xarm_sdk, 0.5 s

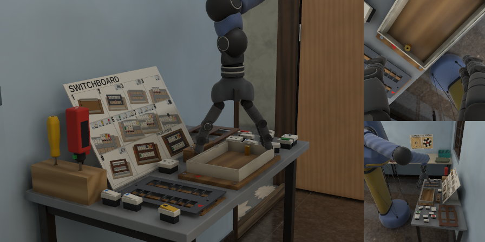R 605 -174 104, -2 -1 -100, -82 -57 2, 152, tips 0 -92 177, 15 90 178, -15 90 178. Camera 136 995 467, 46 -86 -23, -88 -47 -2
arm.set_servo_cartesian([605.3, -173.9, 103.9, 179.0, 0.2, -55.0])
arm.set_gripper_position(850)
arm.move_thumb(0.0, -91.9, 176.7)
arm.move_index(15.2, 90.2, 178.2)
arm.move_middle(-15.2, 90.2, 178.2)

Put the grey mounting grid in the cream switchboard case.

arm.set_servo_cartesian([663.6, -63.9, 86.8, 179.5, 0.3, -22.5])
arm.move_thumb(0.0, -91.7, 176.7)
arm.move_index(15.2, 90.1, 178.2)
arm.move_middle(-15.2, 90.1, 178.2)
